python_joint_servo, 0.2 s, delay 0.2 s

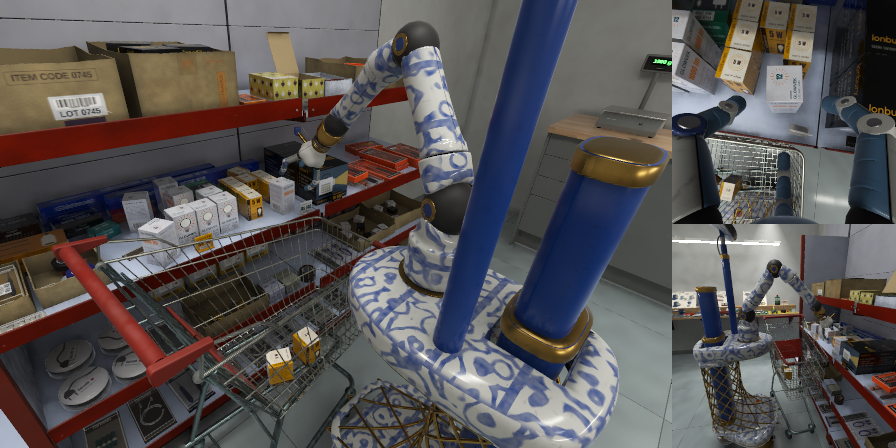R joints 25 31 14 107 44 10 55, 646 -83 964, 61 9 -79, -26 -91 -31, 94, tips 0 -56 147, 48 28 147, -47 27 147. Torso joints 543. Base. Camera -211 607 1413, 60 -62 -50, -70 -71 5
arm.servo_j([0.438, 0.538, 0.250, 1.875, 0.769, 0.172, 0.962])
arm.gripper.move(0.094)
arm.move_thumb(0.000, -0.056, 0.147)
arm.move_index(0.048, 0.028, 0.147)
arm.move_middle(-0.047, 0.027, 0.147)
torso.move(0.543)
base.move(0.000, 0.000, 0.000)

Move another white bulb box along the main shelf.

arm.servo_j([0.413, 0.618, 0.247, 1.814, 0.768, 0.146, 0.962])
arm.gripper.move(0.089)
arm.move_thumb(0.000, -0.055, 0.147)
arm.move_index(0.047, 0.028, 0.147)
arm.move_middle(-0.046, 0.027, 0.147)
